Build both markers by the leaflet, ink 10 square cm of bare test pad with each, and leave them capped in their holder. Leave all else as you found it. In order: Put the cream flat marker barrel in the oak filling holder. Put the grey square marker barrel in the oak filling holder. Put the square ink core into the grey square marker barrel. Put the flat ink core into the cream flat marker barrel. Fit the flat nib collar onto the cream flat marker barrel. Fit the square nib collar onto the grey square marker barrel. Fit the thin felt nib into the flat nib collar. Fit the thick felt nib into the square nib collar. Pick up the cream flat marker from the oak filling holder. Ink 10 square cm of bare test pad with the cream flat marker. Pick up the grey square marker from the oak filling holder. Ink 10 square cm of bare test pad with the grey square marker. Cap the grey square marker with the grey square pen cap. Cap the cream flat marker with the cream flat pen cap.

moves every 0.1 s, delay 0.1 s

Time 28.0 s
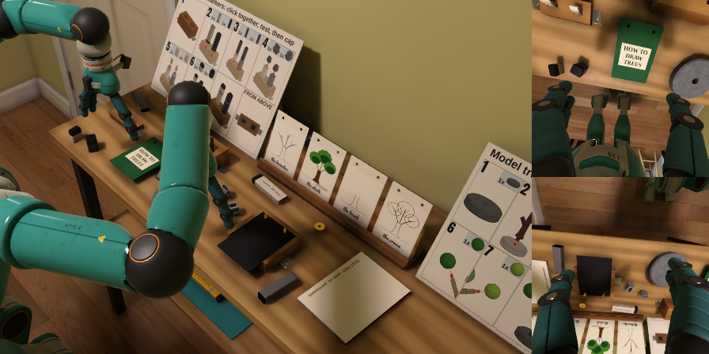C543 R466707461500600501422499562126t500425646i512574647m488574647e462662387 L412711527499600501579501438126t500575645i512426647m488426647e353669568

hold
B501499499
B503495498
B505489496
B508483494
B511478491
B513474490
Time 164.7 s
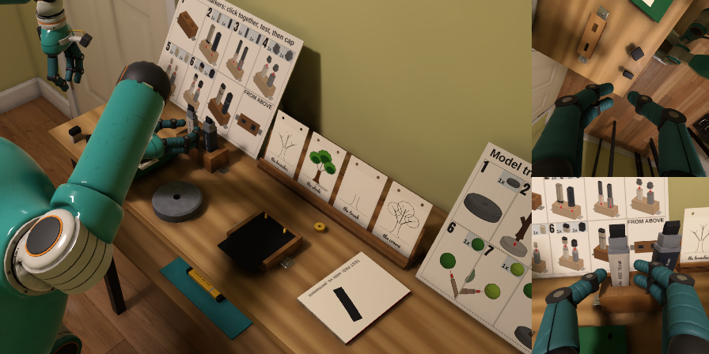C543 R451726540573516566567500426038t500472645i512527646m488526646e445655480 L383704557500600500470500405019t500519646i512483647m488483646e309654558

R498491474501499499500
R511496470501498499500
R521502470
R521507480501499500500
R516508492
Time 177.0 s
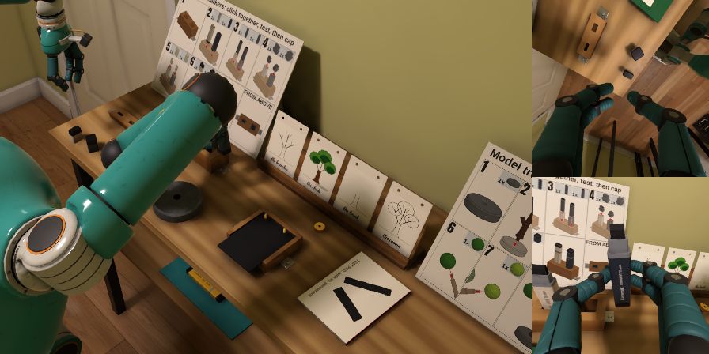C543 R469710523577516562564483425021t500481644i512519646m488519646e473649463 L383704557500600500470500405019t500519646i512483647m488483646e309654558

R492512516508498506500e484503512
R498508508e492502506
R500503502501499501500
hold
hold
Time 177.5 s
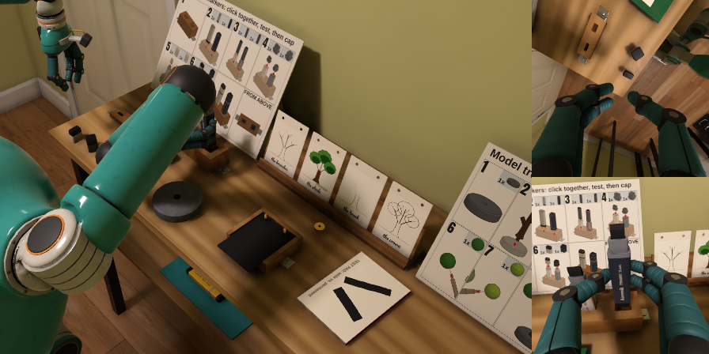C543 R464714531574514566567501426021t500481644i512519646m488519646e465650469 L383704557500600500470500405019t500519646i512483647m488483646e309654558

hold
hold
R501501500499499500500
R502502500498498501500
R501504500e498498500
R500505500e493497503
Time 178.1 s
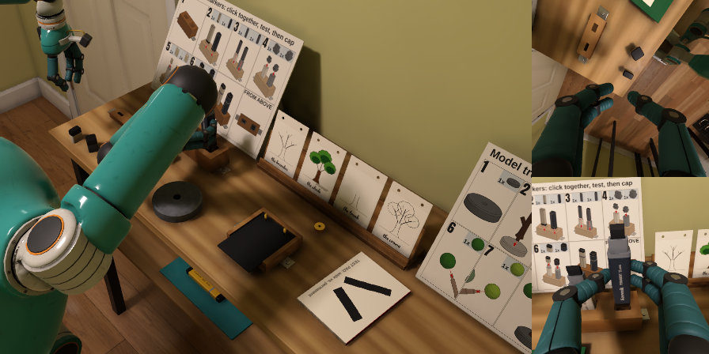C543 R464714531572516567568500427021t500481644i512519646m488519646e466650468 L383704557500600500470500405019t500519646i512483647m488483646e309654558

R501505501e494498503
R502504502e494499503
R502505502e495500503
R501505501
R499505499
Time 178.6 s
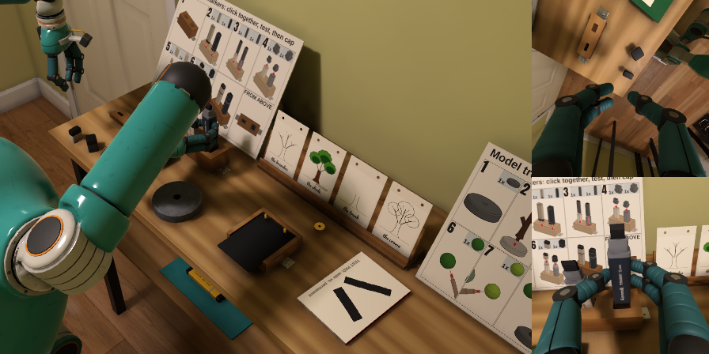C543 R465717531572516567568500427021t500481644i512519646m488519646e463649470 L383704557500600500470500405019t500519646i512483647m488483646e309654558

R499505499
R499506499
R500506500
R500506500
R500506500
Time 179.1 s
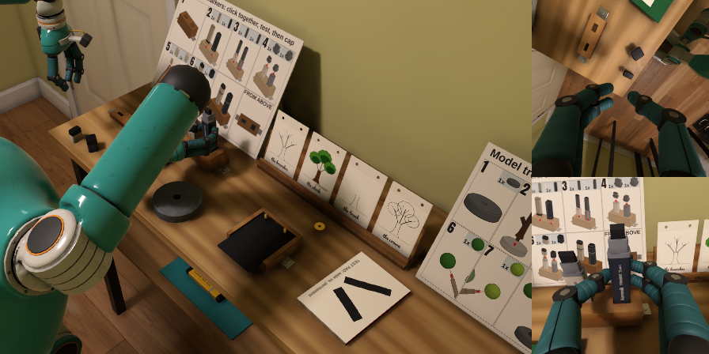C543 R465720531572516567568500427021t500481644i512519646m488519646e463651471 L383704557500600500470500405019t500519646i512483647m488483646e309654558

R500506500
R500505500
R500505500
R500506500
R500506500
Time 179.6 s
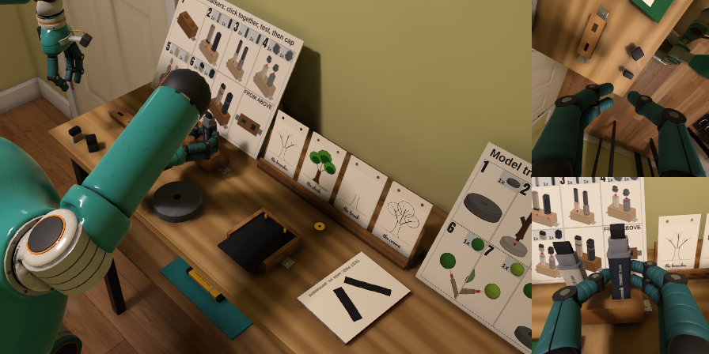C543 R465723531572516567568500427021t500481644i512519646m488519646e463654472 L383704557500600500470500405019t500519646i512483647m488483646e309654558

R500506500
R500505500
R500505500
hold
R500501500
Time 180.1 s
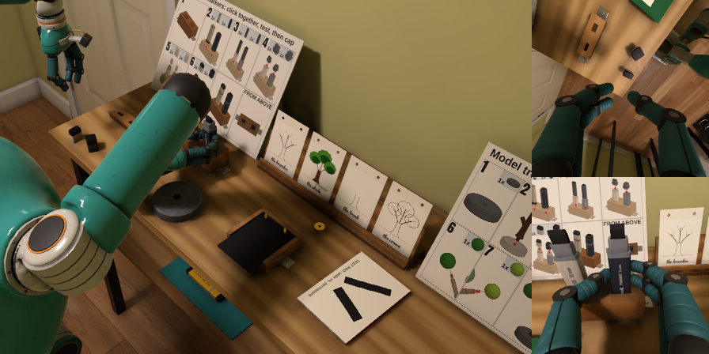C543 R465726531572516567568500427021t500481644i512519646m488519646e463657473 L383704557500600500470500405019t500519646i512483647m488483646e309654558

hold
hold
Rt500516494i500486495m500485494 L502505497500506500500t500507500i500492500m500492500
Rt500501500i500499500m500498500 L504510494501512500500t500509500i500490500m500490500
Rt500499500i500501500m500501500 L507515490502519499500
Rt500498500i500503500m500503500 L509518488502524498500
